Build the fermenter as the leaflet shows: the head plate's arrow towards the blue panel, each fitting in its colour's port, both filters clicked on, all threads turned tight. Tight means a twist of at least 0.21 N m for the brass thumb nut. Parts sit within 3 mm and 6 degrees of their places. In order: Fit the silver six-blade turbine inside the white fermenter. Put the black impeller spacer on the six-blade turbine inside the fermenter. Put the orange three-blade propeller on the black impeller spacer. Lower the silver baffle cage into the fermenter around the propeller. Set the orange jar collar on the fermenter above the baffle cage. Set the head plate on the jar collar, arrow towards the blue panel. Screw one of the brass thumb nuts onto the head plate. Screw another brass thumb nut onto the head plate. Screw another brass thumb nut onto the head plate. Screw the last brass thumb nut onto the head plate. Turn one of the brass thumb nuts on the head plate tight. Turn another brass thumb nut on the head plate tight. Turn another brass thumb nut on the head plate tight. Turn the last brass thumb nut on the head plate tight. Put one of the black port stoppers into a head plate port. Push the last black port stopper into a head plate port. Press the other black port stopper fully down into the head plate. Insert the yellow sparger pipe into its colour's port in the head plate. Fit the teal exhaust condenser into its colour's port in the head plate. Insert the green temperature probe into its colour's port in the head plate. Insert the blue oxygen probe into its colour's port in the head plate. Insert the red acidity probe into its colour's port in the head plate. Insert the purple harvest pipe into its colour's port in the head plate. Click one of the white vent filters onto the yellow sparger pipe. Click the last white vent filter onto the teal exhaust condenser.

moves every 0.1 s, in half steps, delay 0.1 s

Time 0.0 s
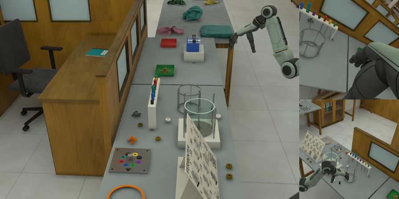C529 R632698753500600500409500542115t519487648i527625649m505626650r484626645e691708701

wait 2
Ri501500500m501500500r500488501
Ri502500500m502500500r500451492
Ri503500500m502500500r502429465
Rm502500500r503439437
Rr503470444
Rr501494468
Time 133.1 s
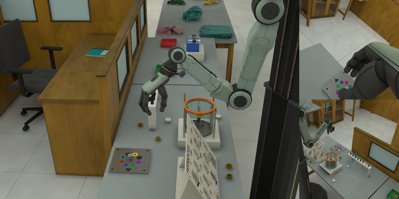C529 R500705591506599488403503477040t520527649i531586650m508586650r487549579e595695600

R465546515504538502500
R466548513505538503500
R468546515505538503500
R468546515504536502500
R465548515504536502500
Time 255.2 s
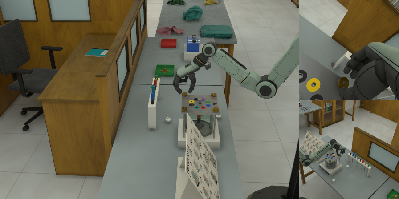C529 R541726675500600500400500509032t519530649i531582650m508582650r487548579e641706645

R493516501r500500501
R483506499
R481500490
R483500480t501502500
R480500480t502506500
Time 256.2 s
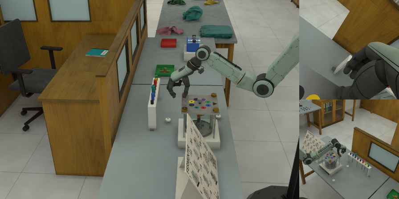C529 R532729673501600500400501509032t527529649i531581650m508581650r487548580e636704644

R502498536501498502500t490507498
R512498532t489501500
R523500523t492495501
R529500512t494492502
R527500498t498490502
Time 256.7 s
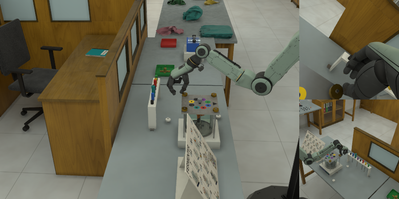C529 R534729680500600500400500508021t516541646i531581650m508581650r487548580e635703647

R525500489t500491502
R520502480t503490502
R512500474t505492502
R501500470t507496501
R488498471t507499501
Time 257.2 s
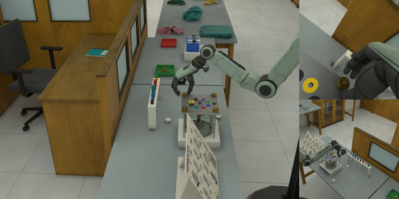C529 R539729676500600500400500508035t515527649i531581650m508581650r487548580e640706645

R477500480t506503500
R472500490t504506499
R469498501t503509499
R471498512t500511498
R477498523t497513498
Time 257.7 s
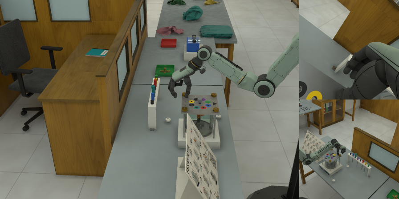C529 R533729672501600500400501508039t526523650i531581650m508581650r487548580e637705644

R485498532t493512498
R499498535t491510498
R510498536
R521500530t486497500
R530502519t488492502
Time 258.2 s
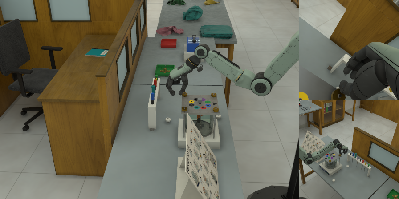C529 R532728678500600500400500508019t524543646i531581650m508581650r487548580e635703647

R534502502t490487503
R532500491t495488502
R527502479t499491501
R522502473t503495501
R511500482t506500501
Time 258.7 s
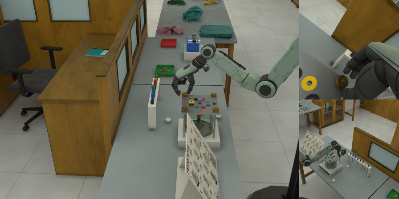C529 R540729677500600500400500508032t512530648i531581650m508581650r487548580e641706645

R503500495t506502500
hold
Rt502504500i500498500m500498500
Rt501505500i500495500m500495500
hold
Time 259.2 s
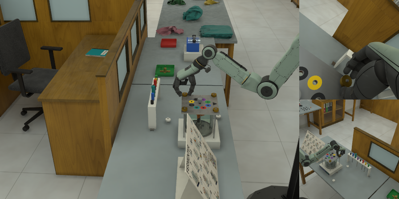C529 R541729676500600500400500508029t519532649i531581650m508580650r487548580e642707644

Rt501500500i500495500m500495500
Rt500499500i500495500m500495500
Ri499500500m500495500
Rt500502500i500499500m501500500
Rt502515496i499494498m500496497r500500498
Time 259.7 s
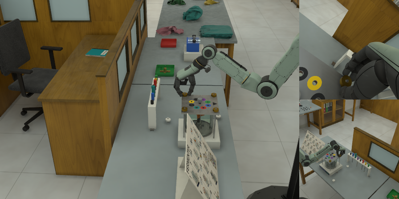C529 R541729676500600500400500508024t519532649i531576650m508573650r487548580e642707644

Rt503526492i499488496m500491495r500500496
Rt503526492i498487496m499489495
Ri498487496m499489496r500500496
Rr500500497
Rr500500497
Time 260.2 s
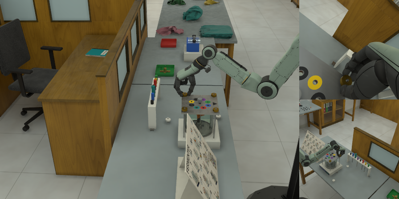C529 R541729676500600500400500508020t520535648i531575650m508573649r487548575e642707644

Rr500501497
hold
R500500500500506500500r500501497
R500500500500530500500
R500500500500558500500r500501497
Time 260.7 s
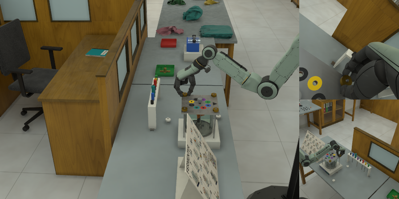C529 R541729676500600500401500513020t519535648i531575650m507573649r487549571e642707644

R500500500500572500500
R500500500500572500500
R500500500502572499500t507528490i497487495m500487494r500502499
R500498500503564500500t508532488i497485495m500485493
R500498500501538502500t508529490i497486495m500486494r500501499
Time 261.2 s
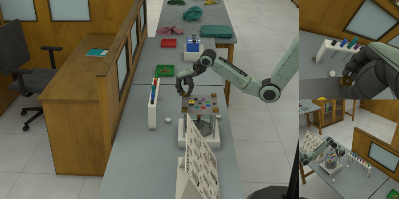C529 R541729675500600500429500570019t516535648i531573649m508573650r487551568e641708637

R500498500500512500500t510532489i497485495m499485493
Rt511534487i496484494m499483492
hold
R498498501500510500500t511534487
R500500500500540500500t512534487
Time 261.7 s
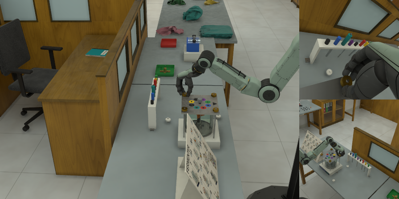C529 R541729675500600500437500578019t515535648i531573650m509574650r487552567e640707636

R500500500500568500500
R500498500500560500500
R500498500502530499500
Rt514535487m498483492
hold
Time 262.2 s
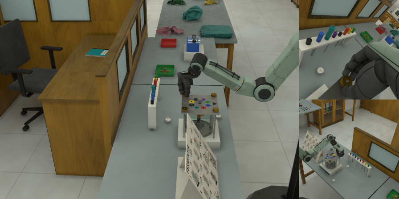C529 R541729675500600501471499596019t514535648i531573650m509574650r487552567e633704634

hold
R498500501500538500500
R498500501498574501500t516535487i497483494m500485493
R496498498500566500500
R493498498500532500500t518535486i497482493m500489495
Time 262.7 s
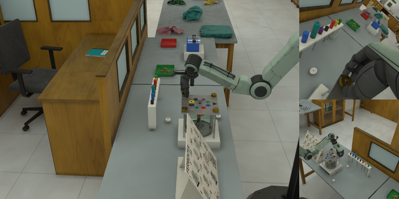C529 R542729676500600500503500600016t513536648i531574650m507569648r487552567e627701633

R493498501500510500500
hold
Rt520534486i495480492m500490495
R491498502500514500500
R491498502500536500500
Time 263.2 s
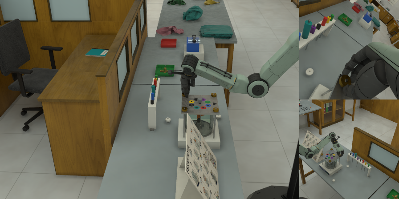C529 R542729675500600501512499599015t513537648i531574650m507569648r487552567e624699633

R492498499500540500500
R489498502t509532488i498483494
hold
R487498503500502503500
Rt513529489i498482493m500492496
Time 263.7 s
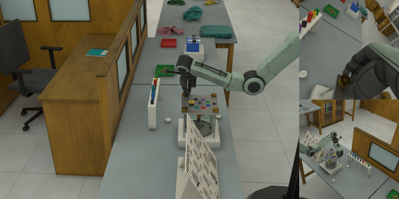C529 R542729675501600501532499595011t510540647i531575650m507566647r487552567e618695634

hold
Rt507514496i498491497m500496498
Rt500499500i499501500m499500500
Rm500501500
Ri500501500m500501500
Rt502500500i500501500m501501500
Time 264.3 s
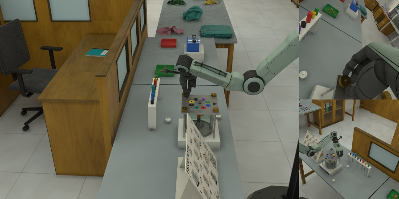C529 R542729675501600501532499595014t508538647i531576650m507567647r487552567e618695634

Rt502499500i500501500m500502500
Rt503496500i500505500m500504500r500500501
Rt509491501i500508500m501512501r500498505
Rt513490502m501515502r500497508
Rt512492502i500503500m501515502r500497508
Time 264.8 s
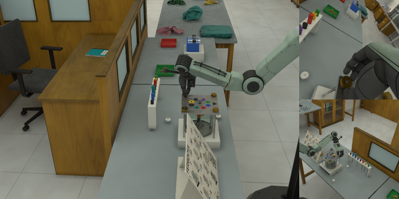C529 R541729676500600501532499595029t513531647i531582650m508577648r487550570e618694634

Rt505498501m500505501r500499507
Rt500501500m500499500
R502496499500496500500t499503500r500500503
R500488500500488500500m500498500
R500484500500482500500
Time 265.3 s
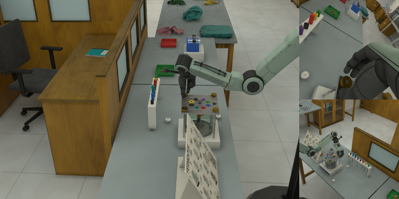C529 R541728676500600501530499596037t520528648i531584650m508584649r487548579e618694634

R502486499500480500500
R502486499500478500500
R500486500500476500500
R500490500500482500500
R500496500
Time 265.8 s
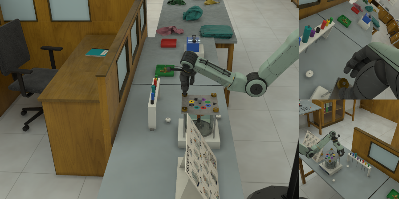C529 R541724676500600501510499600036t520529649i531584650m508584650r487548579e622697633

hold
hold
R504488499500488500500
R510476499500476500500
R517476498500470500500
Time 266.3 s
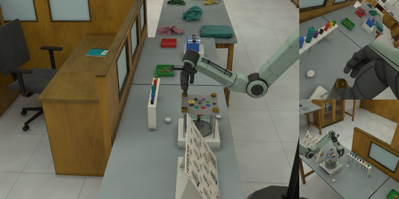C529 R541722675500600501502499600036t520529649i531584650m508584650r487548579e623698633

R523484499500466500500
R526488499500464500500
R527490498500464500500
R526492496500466500500
R527494498499466498500
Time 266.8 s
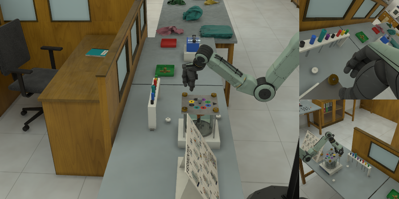C529 R548718675500600501469499595036t520529649i531584650m508584650r487548579e633704634

R526494499500464500500
R527494498500464500500
R527496498500466500500
R527498498500466500500
R527496498500466500500
